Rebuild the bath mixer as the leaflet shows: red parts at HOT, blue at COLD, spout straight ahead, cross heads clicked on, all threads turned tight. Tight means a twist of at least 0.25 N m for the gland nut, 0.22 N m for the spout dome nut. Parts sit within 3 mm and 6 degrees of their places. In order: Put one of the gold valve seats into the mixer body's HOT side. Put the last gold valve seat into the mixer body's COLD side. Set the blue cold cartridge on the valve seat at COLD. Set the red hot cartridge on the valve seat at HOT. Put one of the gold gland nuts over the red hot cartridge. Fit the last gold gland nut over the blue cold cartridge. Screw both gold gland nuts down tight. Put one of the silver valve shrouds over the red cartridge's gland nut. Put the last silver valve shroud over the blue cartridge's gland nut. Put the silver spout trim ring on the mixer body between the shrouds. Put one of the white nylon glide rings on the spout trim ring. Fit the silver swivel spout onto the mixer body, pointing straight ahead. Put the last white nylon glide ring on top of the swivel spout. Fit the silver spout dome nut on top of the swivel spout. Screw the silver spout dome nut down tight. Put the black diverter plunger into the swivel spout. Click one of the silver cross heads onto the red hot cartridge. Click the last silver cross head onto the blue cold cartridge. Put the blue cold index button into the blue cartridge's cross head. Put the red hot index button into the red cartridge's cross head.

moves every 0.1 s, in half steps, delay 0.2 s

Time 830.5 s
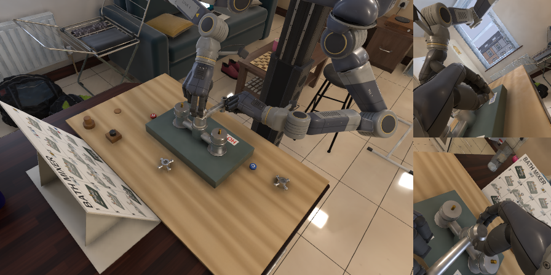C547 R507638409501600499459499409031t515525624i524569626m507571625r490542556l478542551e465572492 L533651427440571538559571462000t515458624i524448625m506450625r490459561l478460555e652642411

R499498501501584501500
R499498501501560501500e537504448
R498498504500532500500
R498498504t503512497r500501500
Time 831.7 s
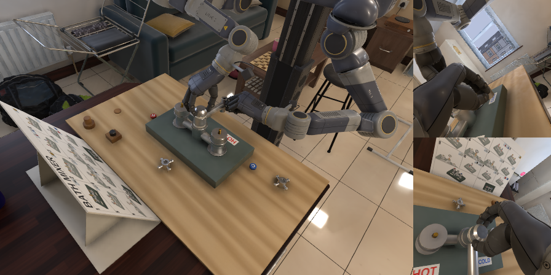C547 R507638409499600498408498461033t515522625i524569626m507571625r490543556l478542551e476572472 L533651427440570538559571462000t515458624i524448625m506450625r490459561l478460555e652642411

R500500506499400499500m500501500
R501498504499406499500t500499500i500503500r500499502l500500502e464504589
R503498503500414500500i500502500r500497504l500498505e476500570
R501498501499422499500r500499505l500499503
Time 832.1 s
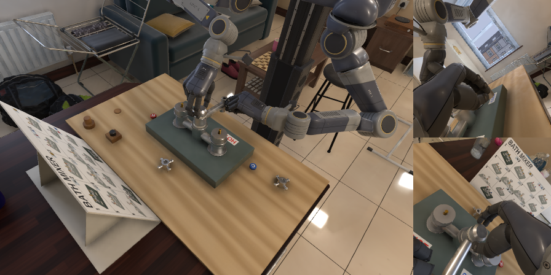C547 R507638409500600499452499412040t515519625i524573626m507575625r490543556l478542551e466572490 L533651427440571538559571462000t515458624i524448625m506450625r490459561l478460555e652642411

R501498501499428499500r500499503l501498505
R501498501499430499500i499499500r500500502
R500498500499430499500r500500502
R500498500499430499500r500500502l500500502e493584498
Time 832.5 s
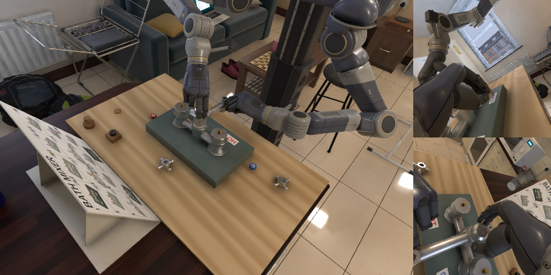C547 R507638410500600499511499401041t515518625i524575626m507575625r490541561l478540556e462575502 L533651427440571538559571461000t515458624i524448625m506450625r490459561l478460555e652642411

R500498503499426499500r500500502
R500500503499416501500r500500502
R501500501499406501500r500500502
R501500501499398501500e528518418
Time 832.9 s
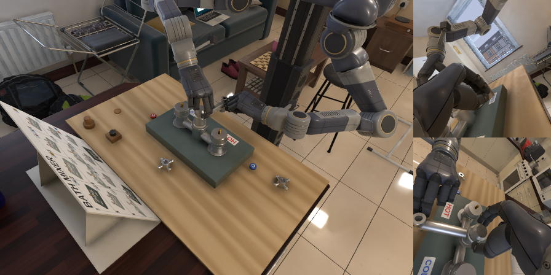C547 R507638410502600499560498420041t515518625i523574626m507574625r490541563l478539559e461591501 L533651427440571538559571461000t515458624i524448625m506450625r490459561l478460555e652642411

R500500500499398501500r500499501
R501498499500412503500
R503498500501432501500e536484433
R500498503501464501500
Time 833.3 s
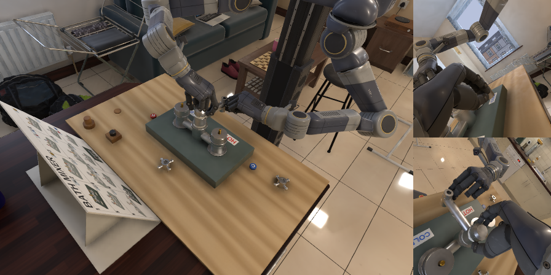C547 R507638410502600499598498481041t515518625i523574626m507574625r490541565l478539559e466596486 L533651427440571538559571461000t515458624i524448625m506450625r490459561l478460555e652642411

R498498504500488503500
hold
R500500503
R501500501500502500500
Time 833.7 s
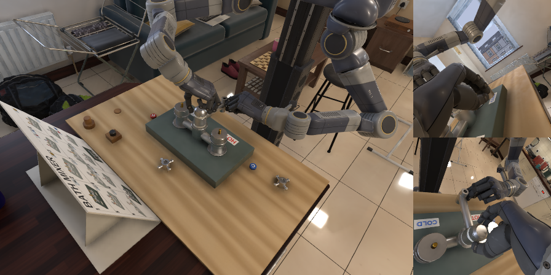C547 R507638409502600501599498513041t515518625i523574626m507574625r490540566l478539559e471594477 L533651427440570538559571462000t515458624i524448625m506450625r490459561l478460555e652642411

hold
Rt500502500i500498500
Rt500506500i500494500m500496501
R500500503500502500500
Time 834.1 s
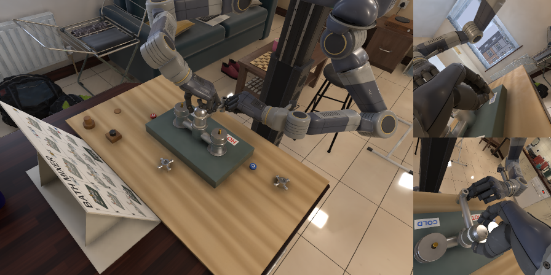C547 R507638409501600501599498513041t515518625i523574626m507574625r490540566l478539559e471594477 L533651427440571538559571462000t515458624i524448625m506450625r490459561l478460555e652642411

Rt500505500i500494500m500495500
R500500503500504500500t501500500i500499500m500494500
Rt501503499i500497499m500498499
R500500503499504501500t501508498i500495498m500497498r500500499l501500499
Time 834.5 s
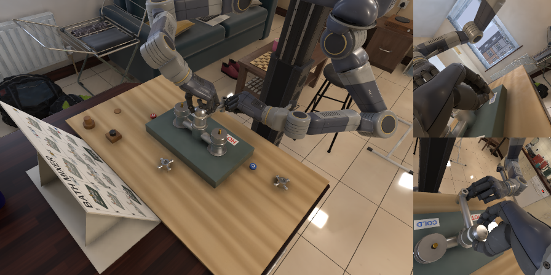C547 R507638409502600501599498512033t515522625i524570626m507571626r490540566l478539559e471595477 L533651427440571538559571462000t515458624i524448625m506450625r490459561l478460555e652642411

R498498504499520501500t501513497i499493498m500495498r500500497l501500497
R498498504500544500500t501513497
R500498503500570500500i499493499r500500497e468508566
R500498503500592500500m499494498r500500497l500500498
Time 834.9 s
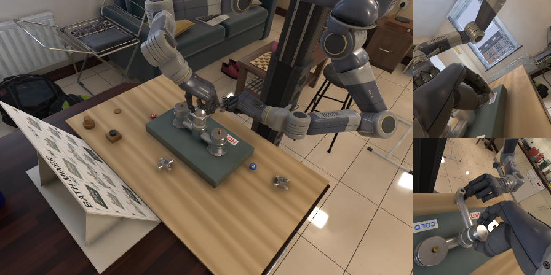C547 R507638409501600500600499500031t514524624i524570625m507570625r490540564l479540557e469595479 L533651427440570538559571462000t515458624i524448625m506450625r490459561l478460555e652642411

R500498503499600499500l500500498e467488586
R500498503499598499500t502511498i499492498r500500497l500500498e473462578
R500498503499592499500r500500497l500501498e484438554
R500498503499580501500
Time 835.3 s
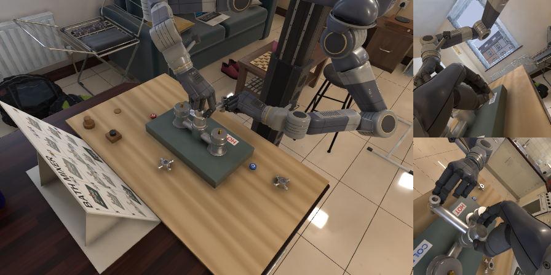C547 R507638409501600500578499437031t514524624i524570626m506570625r491540561l479540555e463595495 L533650427440571538559571461000t515458624i524448625m506450625r490459561l478460555e652642411

R500498503499572501500r500501498l500501498
R500498503500570500500
R500500503500572500500e508464485
R501500501500572500500t502512498r499501499l500501499
